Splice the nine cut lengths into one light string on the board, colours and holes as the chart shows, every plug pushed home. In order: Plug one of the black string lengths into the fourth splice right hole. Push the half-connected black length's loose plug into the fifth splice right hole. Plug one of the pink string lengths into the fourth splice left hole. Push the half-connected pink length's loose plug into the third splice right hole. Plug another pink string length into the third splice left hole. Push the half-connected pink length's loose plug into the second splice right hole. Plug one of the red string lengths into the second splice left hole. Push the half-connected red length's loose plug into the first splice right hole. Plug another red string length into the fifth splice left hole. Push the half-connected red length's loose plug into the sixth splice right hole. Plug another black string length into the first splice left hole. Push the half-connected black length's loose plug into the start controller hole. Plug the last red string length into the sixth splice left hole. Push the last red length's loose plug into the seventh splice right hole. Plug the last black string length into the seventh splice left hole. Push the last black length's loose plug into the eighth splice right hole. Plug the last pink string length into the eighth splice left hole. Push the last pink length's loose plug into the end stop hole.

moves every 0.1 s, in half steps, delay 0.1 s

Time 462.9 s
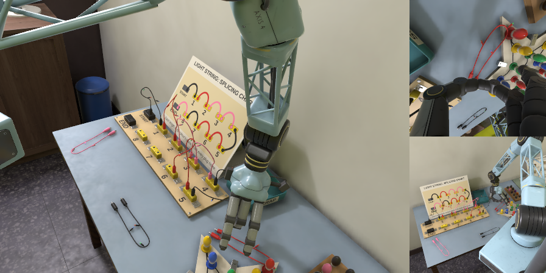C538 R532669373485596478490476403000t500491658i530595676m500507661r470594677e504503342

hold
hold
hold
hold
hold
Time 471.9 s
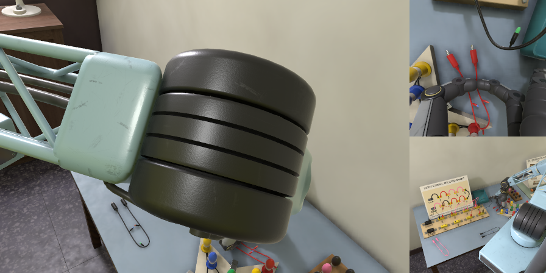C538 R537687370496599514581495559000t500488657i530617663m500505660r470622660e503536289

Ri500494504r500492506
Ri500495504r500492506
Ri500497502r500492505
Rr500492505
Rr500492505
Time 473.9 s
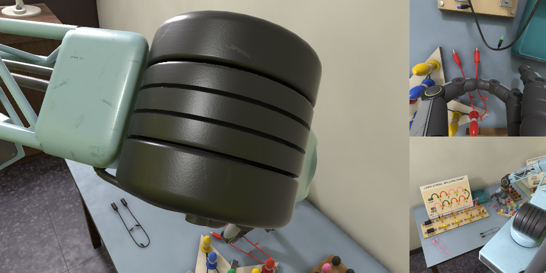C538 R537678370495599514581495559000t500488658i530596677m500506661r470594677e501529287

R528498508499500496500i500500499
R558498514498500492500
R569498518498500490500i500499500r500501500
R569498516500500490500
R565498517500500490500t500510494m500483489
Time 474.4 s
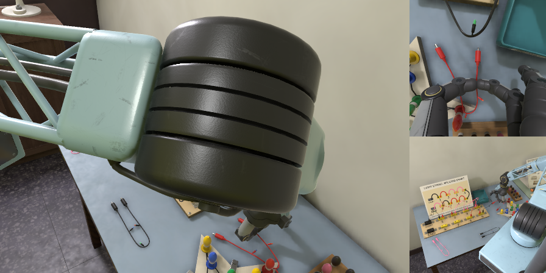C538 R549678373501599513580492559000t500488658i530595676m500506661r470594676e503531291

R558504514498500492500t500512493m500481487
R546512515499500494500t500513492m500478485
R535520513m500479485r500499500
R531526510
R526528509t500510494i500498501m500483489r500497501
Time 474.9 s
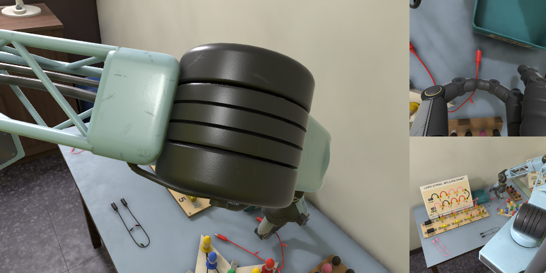C538 R563681377505599513580489559000t500488658i530594676m500505661r470594677e506537297

R516518507t500508495m500486491r500498501
Ri500499500r500499500
Ri500501500r500501500
Rr500502499
Ri500501499
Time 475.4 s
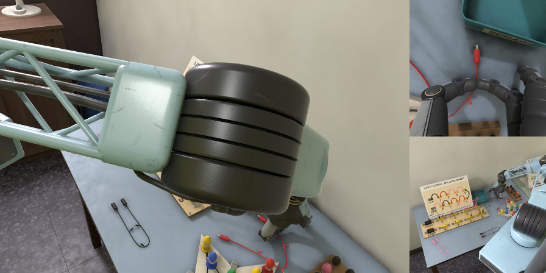C538 R566684378505599513580488559000t500488658i530594677m500506661r470593677e507542299

hold
hold
Rt500507495i500504498m500488492r500503499
Rt500501498i500515492m500498496r500514493
Rt500493500i500519490m500510499r500526484
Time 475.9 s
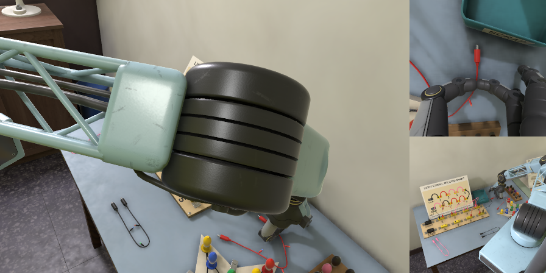C538 R566684378505599513580488559000t500488658i530595675m500506661r470596676e507542299

Rt500491501i500523486m500514500r500522486
Rt500491501i500518487m500514501r500516489
Ri500512491m500508501r500509492
Ri500507495m500502500
Rr500503497
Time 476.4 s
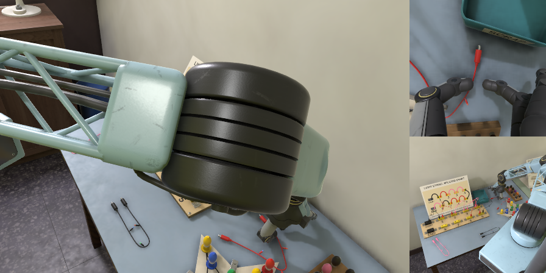C538 R566684378505599513580488559017t500479658i530623658m500520660r470622659e507542299

hold
hold
hold
hold
R500486500
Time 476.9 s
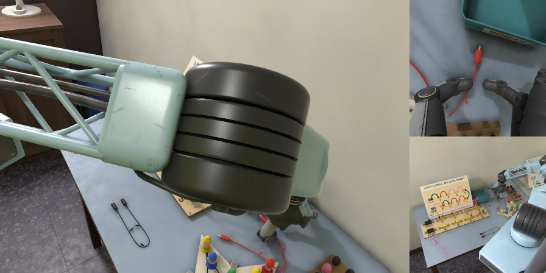C538 R566684378505599513580488559018t500478658i530624658m500519660r470625657e507542299

R500460500
R500440500
R498436500
R498452502
R500478500
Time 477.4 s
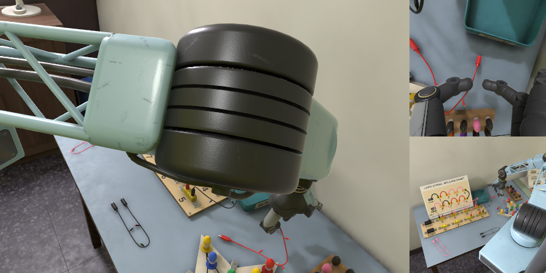C538 R565672378506599513580488559018t500478658i530624658m500519660r470625657e505534297

R500496500
hold
hold
hold
hold
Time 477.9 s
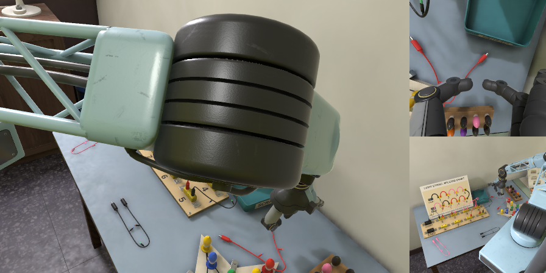C538 R566671378505599513580488559018t500478658i530624658m500519660r470625657e505532296

hold
hold
hold
hold
hold
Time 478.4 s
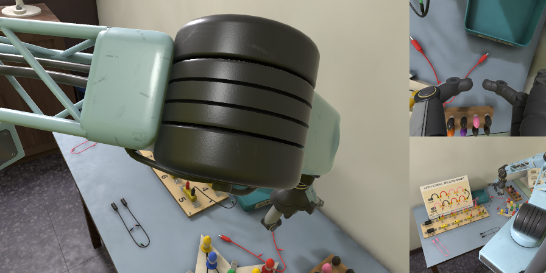C538 R566671378505599513580488559018t500478658i530624658m500519660r470625657e505532296

hold
hold
hold
hold
hold
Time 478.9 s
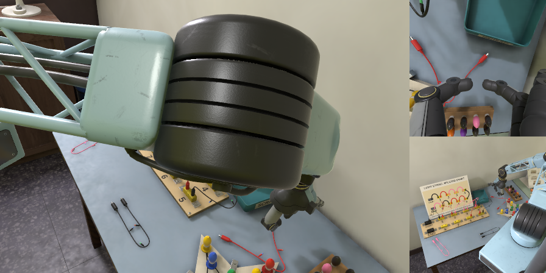C538 R566671378505599513580488559018t500478658i530624658m500519660r470625657e505532296

hold
hold
hold
hold
hold
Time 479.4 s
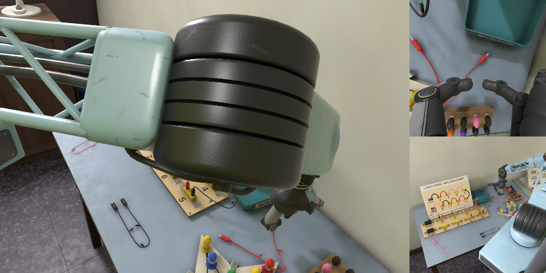C538 R566671378505599513580488559018t500478658i530624658m500519660r470625657e505532296

hold
hold
hold
hold
hold
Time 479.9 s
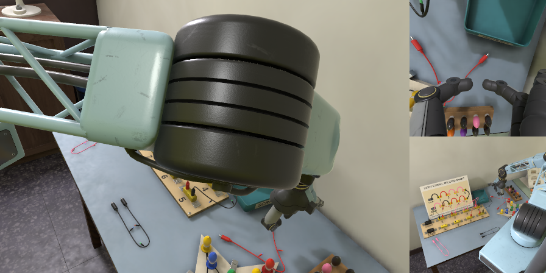C538 R566671378505599513580488559018t500478658i530624658m500519660r470625657e505532296

hold
hold
hold
hold
hold
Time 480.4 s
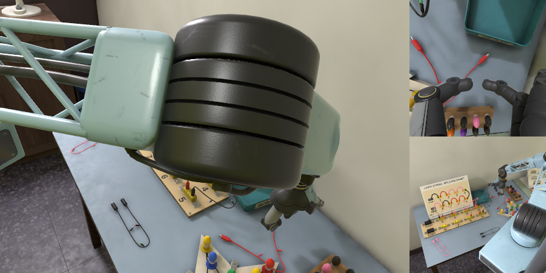C538 R566671378505599513580488559018t500478658i530624658m500519660r470625657e505532296

hold
hold
hold
hold
hold
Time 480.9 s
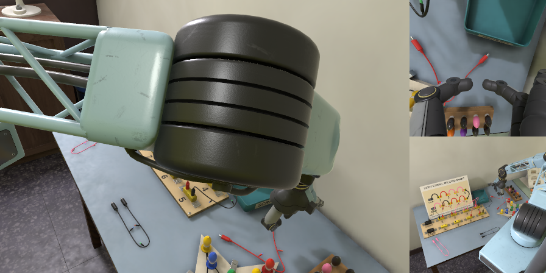C538 R566671378505599513580488559018t500478658i530624658m500519660r470625657e505532296

R495484507501522504500
R493472514502546508500
R493476516502556510500
R497486513503556512500
R498494511503556512500
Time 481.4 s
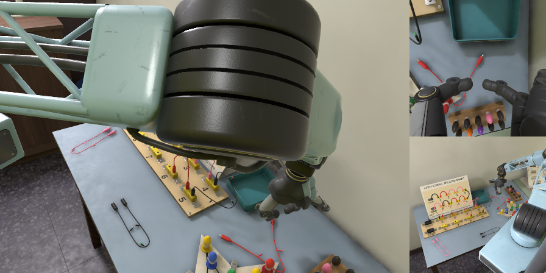C538 R564666380504599512595493529018t500478658i530624658m500519660r470625657e505528299

R496498509503556512500
R496498509503556512500e505488523
R497498507500556510500e503484522
R498500509500556510500
R495502507501556512500
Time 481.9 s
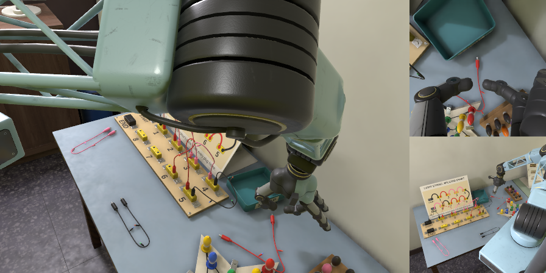C538 R564666383500599513597503476018t500478658i530624658m500519660r470625657e506524304

R497500507498554511500
R496498509498554511500e504486528
R496498511498556511500e504488528
R497498507498556511500e503490522
R497500507498554511500
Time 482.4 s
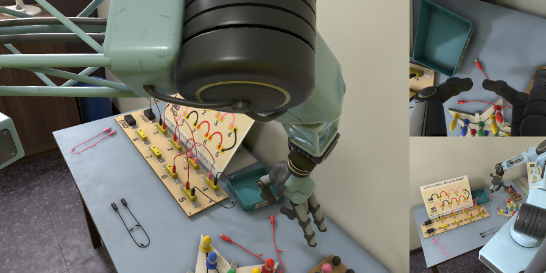C538 R563666385496599513570512429018t500478658i530624658m500519660r470625657e507522310

R495500507496554511500
R496500509496556511500
R496500509496556511500e502488530
R497500507496556511500e502490528
R499498506494554511500
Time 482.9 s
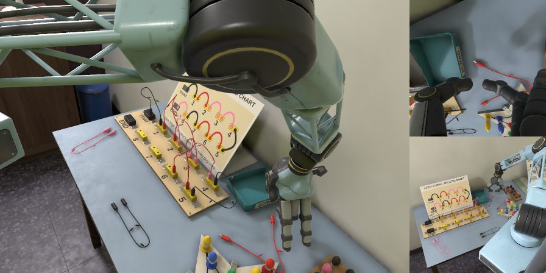C538 R561666387492599513522514404018t500478658i530624658m500519660r470625657e508519316

R499498504494554511500
R499500504494556511500
R497502505494556511500
R498502502494556511500e502504510
R498500502492556512500e501504504
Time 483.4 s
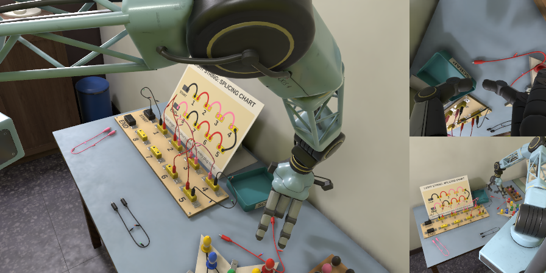C538 R561666388488598513468508406018t500478658i530624658m500519660r470625657e508518322

R498500502492554512500e501510496
R499502504492554510500e501510496
R500502500492556510500e503514493
R500500502492556512500
R500502502490554512500e502512502
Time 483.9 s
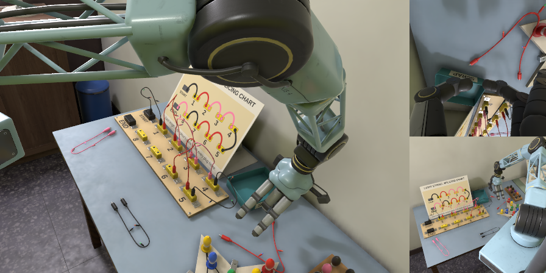C538 R561667389484598513424496435018t500478658i530624658m500519660r470625657e509520322

R498508502490550510500e503518497
R498516502491544508500e504522499
R498528502495534507500e504528499
R498536502497522505500e506536499
R500528500497512503500e503528497
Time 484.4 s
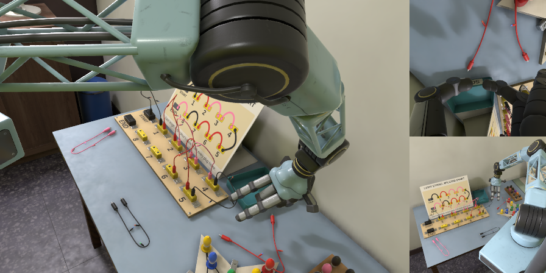C538 R561671389481597513405485472018t500478658i530624658m500519660r470625657e510526322

hold
hold
R498500500
hold
hold
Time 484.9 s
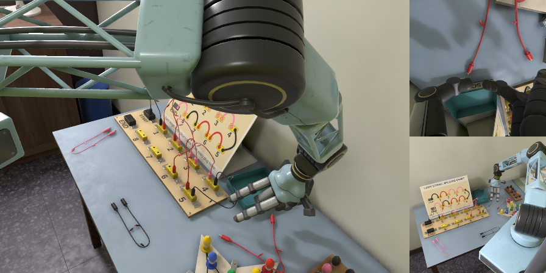C538 R561674389481597513404484475018t500478658i530624658m500519660r470625657e510529322

hold
R508518480502498500500
R514540462502496500500
R513548465500496500500
R508544482
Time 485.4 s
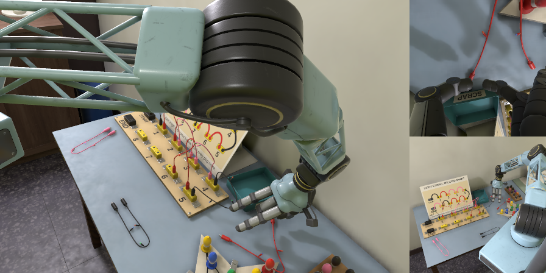C538 R563679384480597513405484473018t500478658i530624658m500519660r470625657e510533320

R503536495500498498500
R500528498
R500514498
hold
Rt500500501
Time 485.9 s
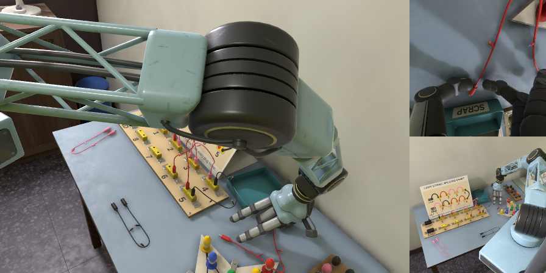C538 R563686383481597513405485472017t500479657i530624658m500519660r470625657e511540320

hold
R498504498t500501501m500498500
Rt500504501m500495500
Rm500495500
Rt500504501m500495500
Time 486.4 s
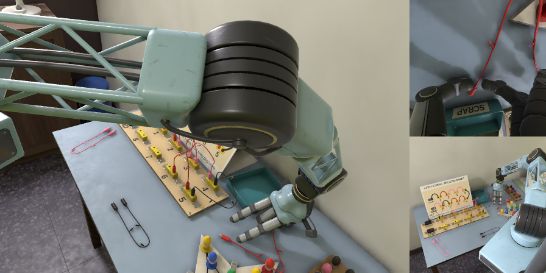C538 R564686383481597513405485472012t500481657i530624658m500517660r470625657e511540320

Rt500503501m500495500
Rt500503501m500495500
Rt500503501m500495500
Rt500503501m500495500
Rt500504500m500495500
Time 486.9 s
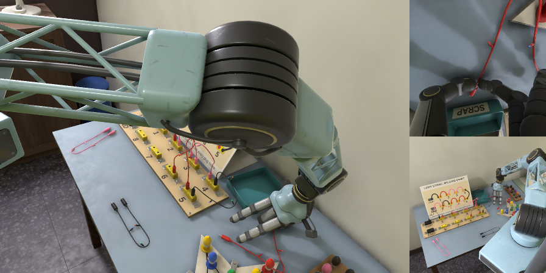C538 R564686383481597513405485472001t500486658i530624658m500510660r470625657e511540320

Rt500504500m500494500
Rt500504500
Rt500502499m500495497r500499501
Rt500508495i500498502m500485490r500496504
Rt500515490i500494505m500476482r500493506
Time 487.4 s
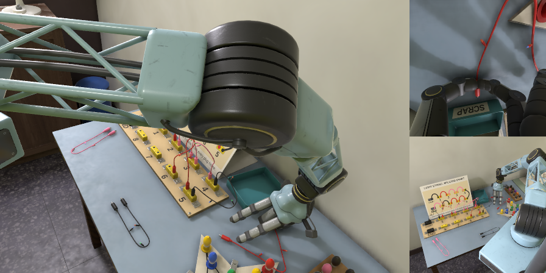C538 R564686383481597513405485472000t500488658i530624658m500507661r470624657e511540320

Rt500518488i500491507m500472478r500493506
Ri500491507r500492506
Ri500492506m500473479r500492506
R498492500i500492505r500492506
R498478500i500492505r500492505
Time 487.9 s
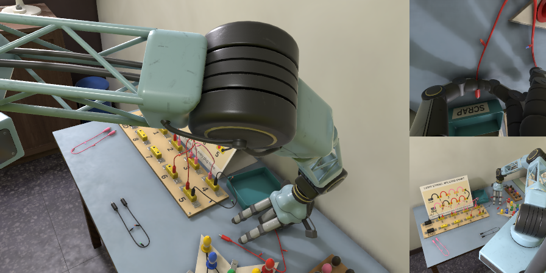C538 R563686383481597513405485472000t500489658i530612667m500506661r470613666e511540320

R500458500t500516490i500492505m500474481r500492505
R498444500t500513492i500492505m500479485r500492505
R500434500t500509494i500492505m500484489r500492505
R500432500t500508495i500494503m500485491r500492504
R500456500t500509495i500497501m500484490
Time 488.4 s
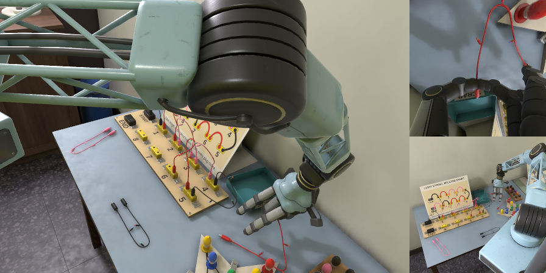C538 R563673383481597513405485472000t500488658i530600674m500506661r470602674e510531317

R498486500m500485491
Rt500510493i500498500m500483488r500497501
Rt500509494i500497501m500485490r500497501
Ri500496501
Rt500509495i500498501
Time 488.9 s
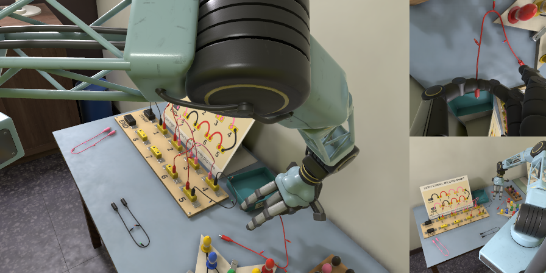C538 R563669383481597513405485472000t500488658i530596676m500506661r470595676e509527316

hold
hold
hold
hold
hold
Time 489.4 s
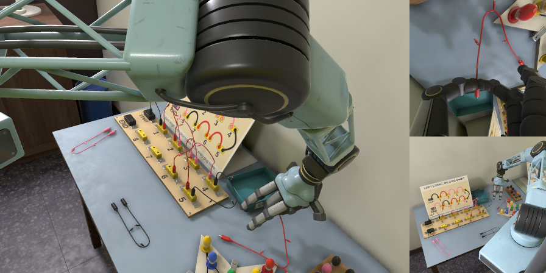C538 R563669383481597513405485472000t500488658i530594676m500506661r470594676e509527316

hold
hold
hold
hold
hold
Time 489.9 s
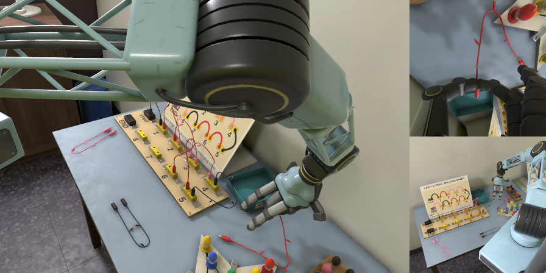C538 R563669383481597513405485472000t500488658i530594676m500506661r470594676e509527316

hold
hold
hold
hold
hold
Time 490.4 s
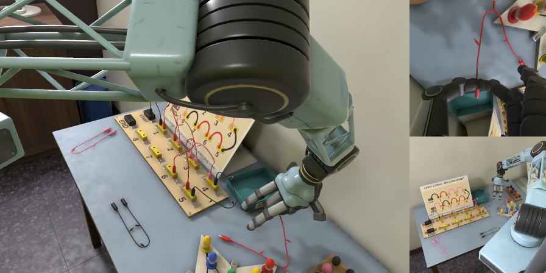C538 R563669383481597513405485472000t500488658i530594676m500506661r470594676e509527316

R500452500
R500406500e484426493
R500386500t500510494m500484489e480416492
R498390502t500511493m500481487
R501392504500498500500t500513492m500479485
